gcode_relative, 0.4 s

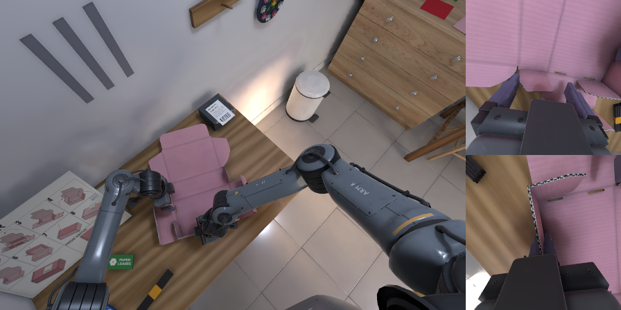R 290 80 24, 6 34 -94, 100 -8 3, 7. L 458 151 71, 1 0 -100, -100 7 -1, 94. Base. Camera 213 -21 928, 34 -14 -93, -38 -93 0

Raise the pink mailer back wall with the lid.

T1 G91 G1 X0.0 Y0.0 Z0.0 A0.0 B0.0 C0.0 S0.0
T2 G91 G1 X-8.8 Y0.3 Z7.1 A0.0 B0.0 C0.0 S93.6
